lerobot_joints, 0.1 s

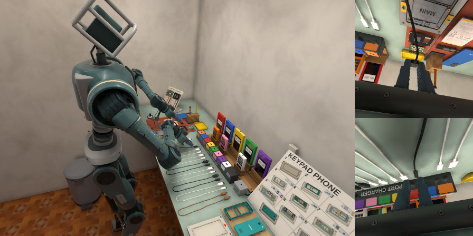R joints 38 16 -82 94 -5 -81 -94, 466 -19 842, 70 -6 -71, 7 100 -1, 16. L joints 56 51 -96 122 7 -70 -89, 450 182 911, 70 0 -71, 1 100 0, 15. Torso joints 491. Base. Camera 46 -884 1584, 30 81 -51, 94 -34 3
{"right_j1.pos": 37.7, "right_j2.pos": 15.8, "right_j3.pos": -82.0, "right_j4.pos": 94.0, "right_j5.pos": -5.5, "right_j6.pos": -80.7, "right_j7.pos": -94.4, "right_grip.pos": 14, "left_j1.pos": 56.0, "left_j2.pos": 51.4, "left_j3.pos": -95.9, "left_j4.pos": 122.0, "left_j5.pos": 7.0, "left_j6.pos": -70.0, "left_j7.pos": -89.1, "left_grip.pos": 13, "t1.pos": 490.7, "forward.pos": 0.0, "left.pos": 0.0, "turn_left.pos": 0.0}

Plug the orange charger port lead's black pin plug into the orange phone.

{"right_j1.pos": 37.7, "right_j2.pos": 12.0, "right_j3.pos": -81.1, "right_j4.pos": 86.2, "right_j5.pos": -5.9, "right_j6.pos": -78.5, "right_j7.pos": -92.5, "right_grip.pos": 14, "left_j1.pos": 55.9, "left_j2.pos": 51.4, "left_j3.pos": -95.9, "left_j4.pos": 122.0, "left_j5.pos": 7.0, "left_j6.pos": -70.0, "left_j7.pos": -89.1, "left_grip.pos": 0, "t1.pos": 490.7, "forward.pos": 0.0, "left.pos": 0.0, "turn_left.pos": 0.0}
